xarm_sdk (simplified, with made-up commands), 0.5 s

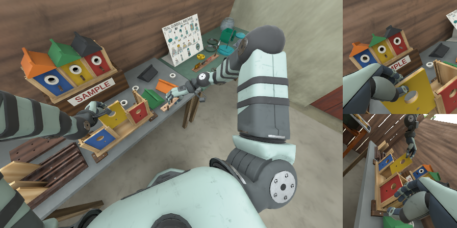R 480 -168 963, 8 33 -94, 19 92 34, 24, tips 13 21 104, 18 58 106, 3 58 105, -10 58 102. L 497 150 1026, 30 -36 -88, -92 -34 -18, 4, tips 14 -37 103, 18 -55 106, 3 -53 106, -9 -32 49. Base. Camera 117 -24 1468, 49 -19 -85, -35 -94 0
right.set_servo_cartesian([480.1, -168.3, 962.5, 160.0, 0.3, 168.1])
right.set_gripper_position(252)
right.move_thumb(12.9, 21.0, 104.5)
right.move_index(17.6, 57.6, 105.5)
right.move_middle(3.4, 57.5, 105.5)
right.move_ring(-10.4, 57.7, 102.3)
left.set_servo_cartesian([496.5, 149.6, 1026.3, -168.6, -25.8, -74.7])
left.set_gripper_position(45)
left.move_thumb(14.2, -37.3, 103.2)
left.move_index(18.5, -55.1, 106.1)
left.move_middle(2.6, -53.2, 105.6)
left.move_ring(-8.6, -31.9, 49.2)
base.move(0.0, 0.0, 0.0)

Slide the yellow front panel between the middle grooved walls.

right.set_servo_cartesian([480.0, -168.6, 962.5, 160.0, 0.3, 168.1])
right.set_gripper_position(256)
right.move_thumb(12.8, 20.2, 104.5)
right.move_index(17.6, 57.6, 105.4)
right.move_middle(3.4, 57.4, 105.3)
left.set_servo_cartesian([495.8, 149.2, 958.1, -168.6, -25.8, -74.7])
left.set_gripper_position(0)
left.move_thumb(15.4, -54.0, 95.1)
left.move_index(18.3, -45.9, 103.4)
left.move_middle(3.2, -45.5, 102.6)
left.move_ring(-8.6, -32.3, 49.5)
base.move(0.0, 0.1, 0.0)
